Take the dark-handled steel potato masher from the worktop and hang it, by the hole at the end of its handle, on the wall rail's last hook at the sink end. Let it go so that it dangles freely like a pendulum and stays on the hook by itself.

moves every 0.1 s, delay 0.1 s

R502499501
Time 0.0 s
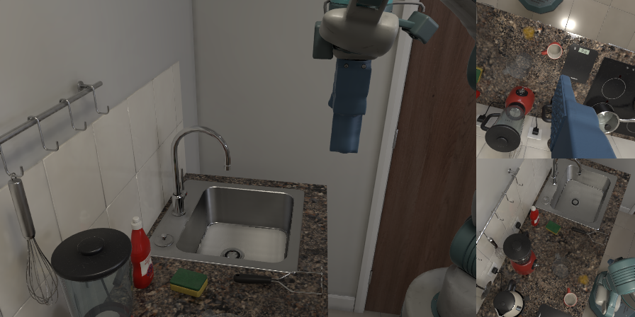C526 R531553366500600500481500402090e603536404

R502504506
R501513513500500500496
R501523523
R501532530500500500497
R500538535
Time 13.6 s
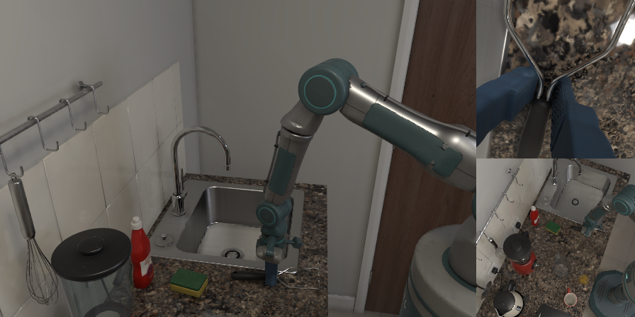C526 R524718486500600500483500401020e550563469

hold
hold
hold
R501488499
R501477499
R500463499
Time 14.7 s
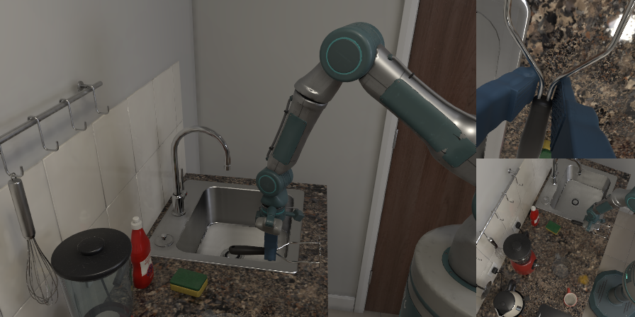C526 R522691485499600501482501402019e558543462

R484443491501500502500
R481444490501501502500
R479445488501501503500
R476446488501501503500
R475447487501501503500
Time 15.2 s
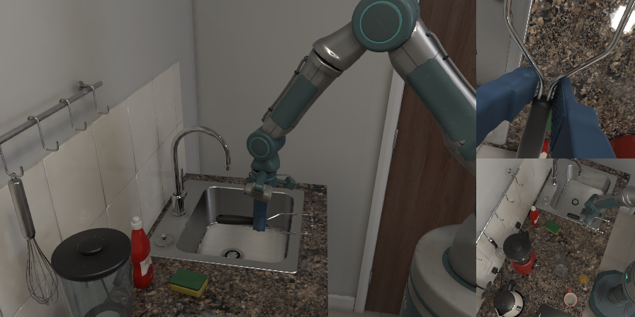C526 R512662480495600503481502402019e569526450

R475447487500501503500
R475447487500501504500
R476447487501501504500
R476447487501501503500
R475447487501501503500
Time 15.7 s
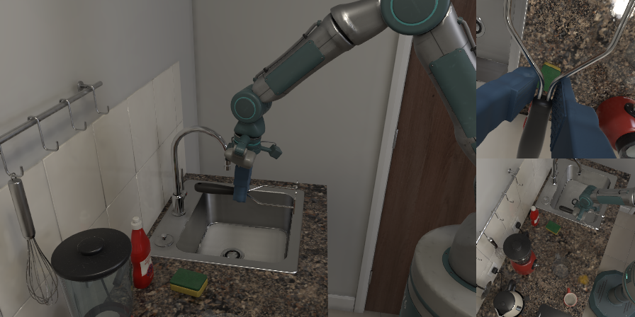C526 R499636474489599505479503402019e577517440

R475447487500501504500
R475447487500501504500
R475447487500501504500
R475447487500501504500
R475448487500501504500
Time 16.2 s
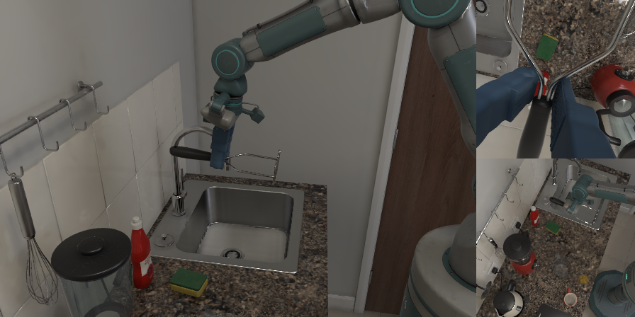C526 R486609468483598506477502403019e581513434

R474448487500501504500
R471450489500501504500
R468453490
R464462494500500503500
R462472497500500503500
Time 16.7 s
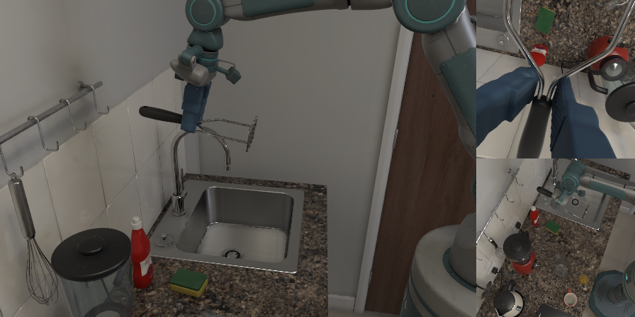C526 R470584463478597506475501403019e577514432

R465484500
R470492502
R477498503
R484500503
R492500501
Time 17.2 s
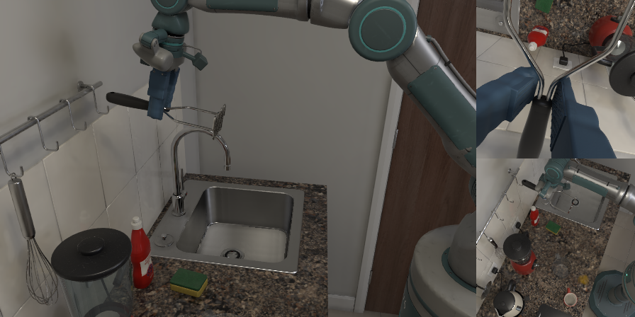C526 R454579464476597506475500403019e562526435

hold
R502498499
hold
hold
hold
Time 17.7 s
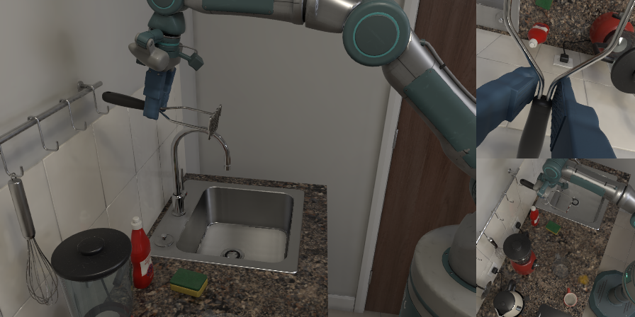C526 R452579464476597506475500403019e560528435

hold
R502499500
hold
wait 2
R501501500
R500502500500501500500
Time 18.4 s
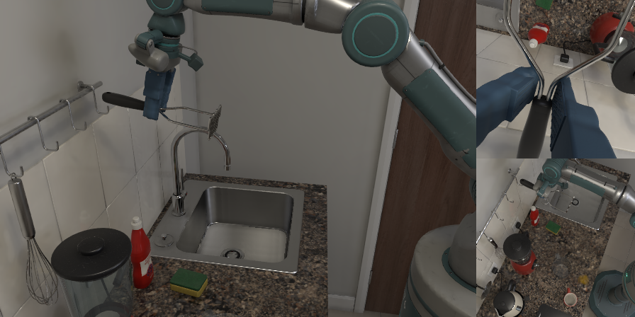C526 R452579464476597506475500403019e560529435

R500503500
R500503500
R501503500
R502504500
R502504499
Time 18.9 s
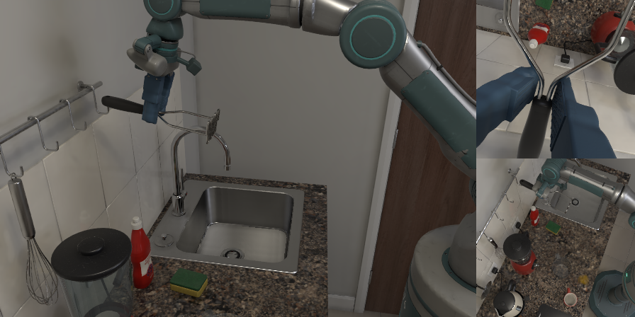C526 R451582465476597506474500403019e559529436

R501504499
R500504499
R500505499
R501505500501500502500
R501506500501500503500
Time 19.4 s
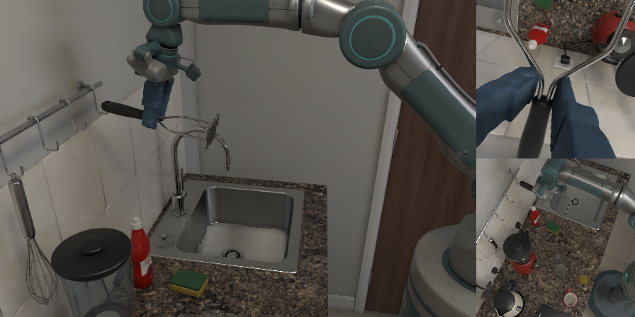C526 R451585465476597506474500403019e559529436

R500507500501500505500
R498509500501500506500
R498509500502500508500
R498508501503500510500
R497509501503500510500
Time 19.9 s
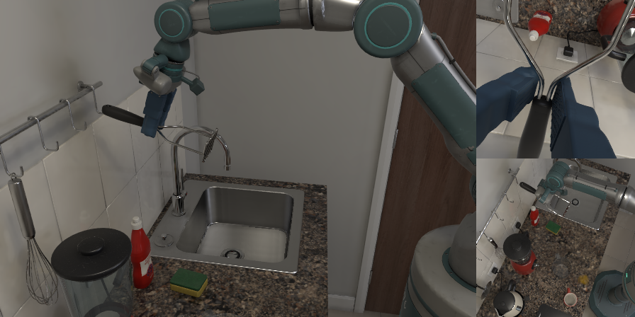C526 R450590465465593509474500403019e564525434

R496509501503500511500
R495508501503500511500
R496507501503500510500
R498504500502500506500
hold
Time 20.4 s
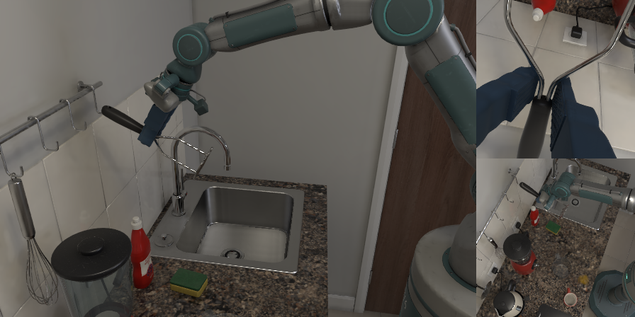C526 R447595466449585514474500403019e570519433

hold
hold
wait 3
R502498499500500501500
hold
hold
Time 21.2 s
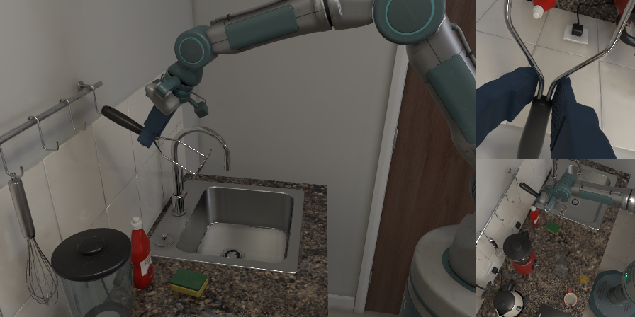C526 R447595466448584514474500403019e571519432

hold
R500500500500500502500
R498502500501500504500
R497504501502500506500
R497505501502501508500
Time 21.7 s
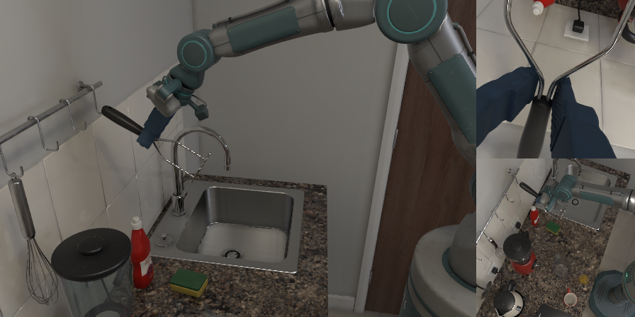C526 R446596466445582514474500403019e571518432

R495506501502501510500
R493507501503500512500
R491507502503500513500
R491507502503500513500
R490507502503500513500
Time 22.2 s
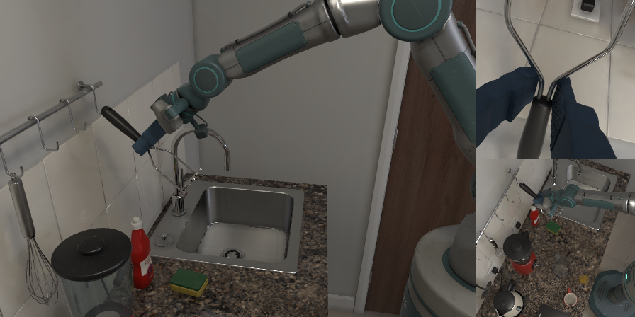C526 R442600467430569518474499403019e572518432

R490506502503501513500
R489506502503501513500
R489505502503500513500
R489504503503499512500
R490503503503499512500
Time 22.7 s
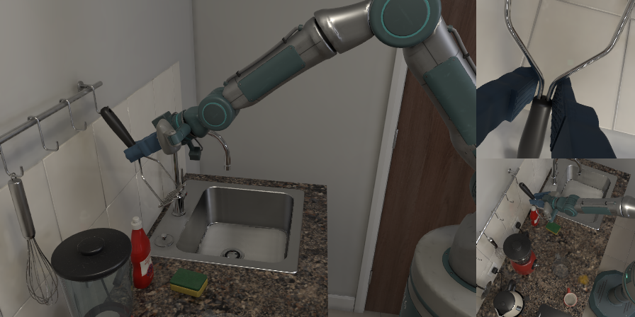C526 R436604468416549522474498404019e569520433

R489502503503499513500
R489502502502499513500
R488501502502499512500
R488501503502499512500
R488501503503499513500
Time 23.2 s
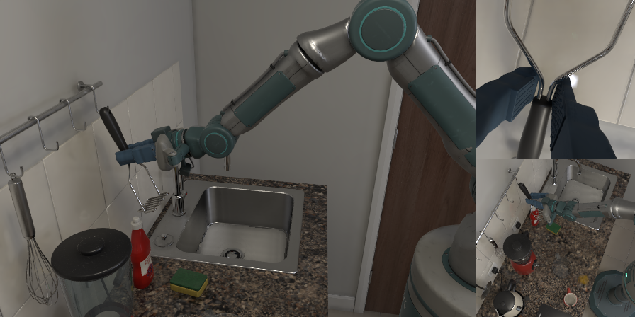C526 R429606469407529522476497403019e562526435

R488500502503499513500
R488500502502498513500
R488500502502498513500
R490500502502498511500
R492499501502499509500
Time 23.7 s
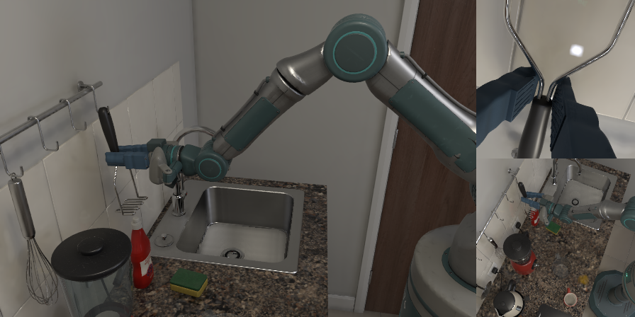C526 R422607471402506520479496402019e553536439

R495498500501499507500
R497498499501499506500
R499498499
hold
hold
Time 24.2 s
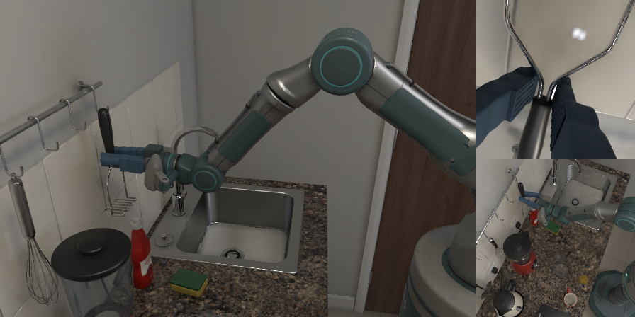C526 R419607471402496519481496402019e549542440

hold
R501499499500500500513
hold
hold
hold
R501498498500500500513
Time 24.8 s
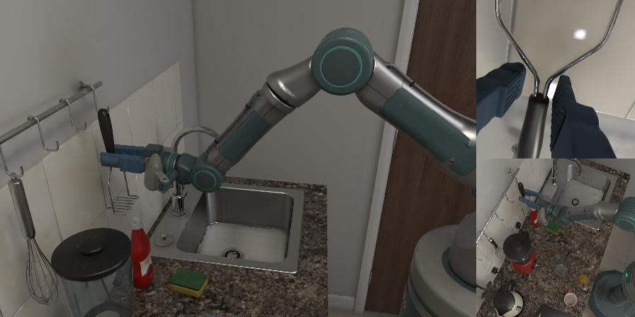C526 R419607471402496519481496402032e549542440

R501498497
R503498495500500501510
R506499494
R512499493500500500505
R519498492
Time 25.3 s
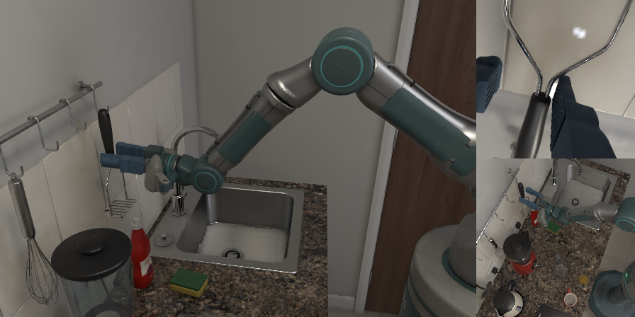C526 R420607470402495519481496402055e549542440

R529497491
R537498491
R542498492
R544499492
R541499493
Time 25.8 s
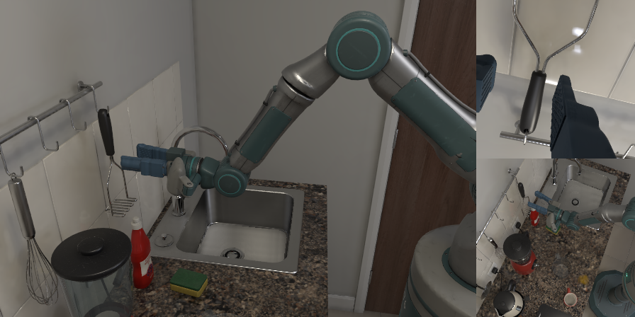C526 R435607466402496519481496402060e555534438

R534499494
R525499495
R515499497
R508499498
R504499499
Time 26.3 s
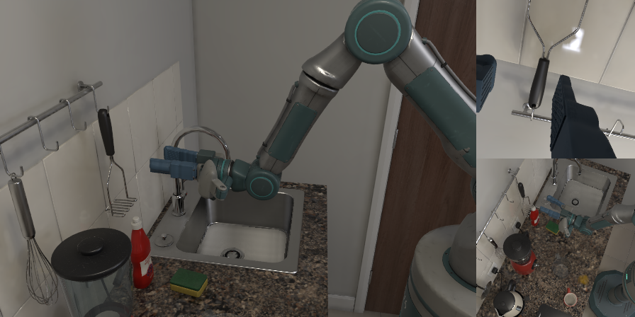C526 R450607463402496519481496402060e561528437

hold
hold
hold
hold
hold
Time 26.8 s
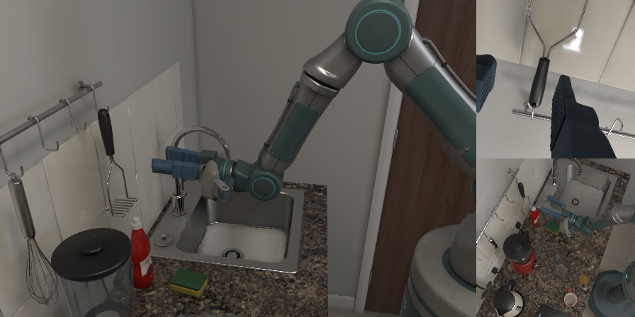C526 R451607463402496519481496402060e561527437

hold
hold
hold
hold
hold
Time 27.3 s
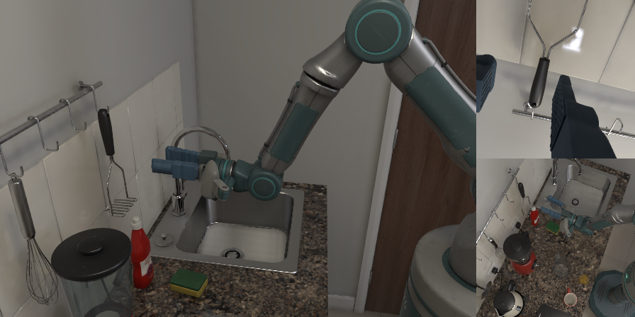C526 R451607463402496519481496402060e561527437

done
